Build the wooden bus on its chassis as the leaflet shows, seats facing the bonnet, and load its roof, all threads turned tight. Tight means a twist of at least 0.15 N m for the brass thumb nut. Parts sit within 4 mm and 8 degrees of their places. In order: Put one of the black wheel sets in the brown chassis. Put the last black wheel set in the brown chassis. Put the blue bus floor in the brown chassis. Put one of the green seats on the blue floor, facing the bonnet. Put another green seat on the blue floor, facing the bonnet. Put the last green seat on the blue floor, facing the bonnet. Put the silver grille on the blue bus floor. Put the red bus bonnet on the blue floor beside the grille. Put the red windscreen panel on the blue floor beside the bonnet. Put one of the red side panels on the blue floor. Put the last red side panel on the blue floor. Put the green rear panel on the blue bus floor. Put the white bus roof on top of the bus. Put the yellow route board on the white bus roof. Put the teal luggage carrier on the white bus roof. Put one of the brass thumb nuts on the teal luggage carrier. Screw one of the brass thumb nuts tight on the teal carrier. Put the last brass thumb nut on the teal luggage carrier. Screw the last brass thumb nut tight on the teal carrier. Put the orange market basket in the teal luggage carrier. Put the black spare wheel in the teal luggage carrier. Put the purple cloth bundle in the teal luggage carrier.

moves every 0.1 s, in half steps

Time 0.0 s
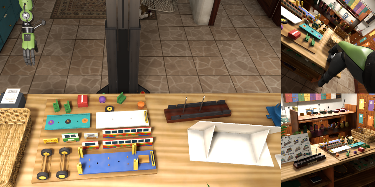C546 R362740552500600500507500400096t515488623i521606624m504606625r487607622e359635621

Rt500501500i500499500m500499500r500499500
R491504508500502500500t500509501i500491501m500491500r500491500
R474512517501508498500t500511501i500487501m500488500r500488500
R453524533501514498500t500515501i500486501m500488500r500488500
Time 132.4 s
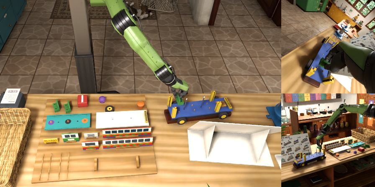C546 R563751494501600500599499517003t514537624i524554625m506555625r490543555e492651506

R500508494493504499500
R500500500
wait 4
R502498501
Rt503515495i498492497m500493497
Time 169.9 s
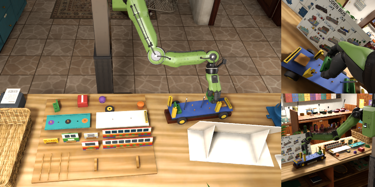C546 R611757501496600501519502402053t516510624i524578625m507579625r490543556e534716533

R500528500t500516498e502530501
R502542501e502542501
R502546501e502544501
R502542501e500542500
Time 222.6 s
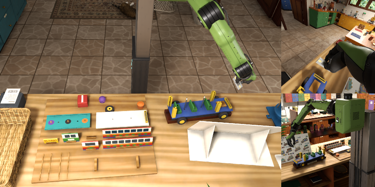C546 R642731506489595531593499537001t516538623i523554625m506553625r490543556e579635497

hold
hold
hold
hold
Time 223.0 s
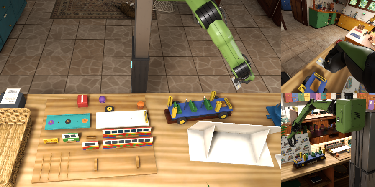C546 R641731506490595531593498537001t516538623i523554625m506553625r490543556e578635497

R506522505488504495500
R503538508478510492500
R501544511474512490500
R499540510472512489500
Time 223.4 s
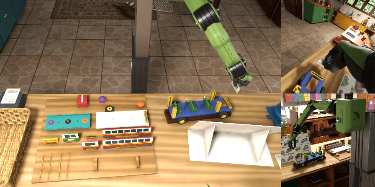C546 R642738507496598519595498532001t516538623i523554625m506553625r490543556e576636497

R499534510471512491500
R498528509474512493500
R498516506483508495500
R497504503493502499500
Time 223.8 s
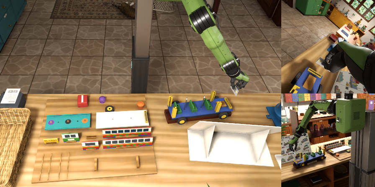C546 R641744508502600501597498524001t516538623i523554625m506553625r490543556e572639496

hold
R500500500
hold
Rt500508498
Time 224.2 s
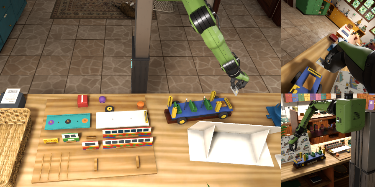C546 R641744508502600501597498525001t516538623i523554625m506553625r490543556e572639496

hold
hold
hold
R500502500
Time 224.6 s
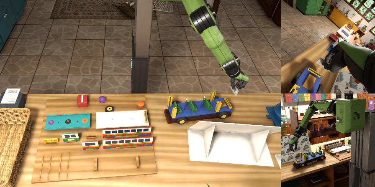C546 R641744508502600501597498525001t515538624i523554625m506553625r490543556e572639496

R500510500e498510499
R500524500e500524500
R500540500e497538500
R502552501e496548499
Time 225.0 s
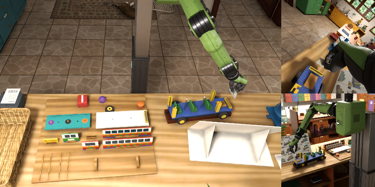C546 R641750507502600501597498525001t515538624i523554625m506553625r490543556e572644496

R502560501e493552499
R503556500e494550500
R504554501e497546500
R506548502e503544500
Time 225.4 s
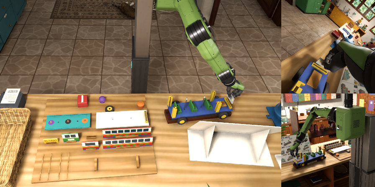C546 R640760507502600501597498524001t515538624i523554625m506553625r490543556e571655496

R507538501e507538501
R506520500
hold
hold
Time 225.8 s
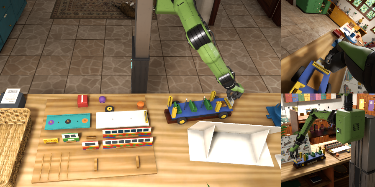C546 R642764507502600501597498525001t515538624i523554625m506553625r490543556e573660496

hold
hold
R497504500499502502500
R496504502500502503500
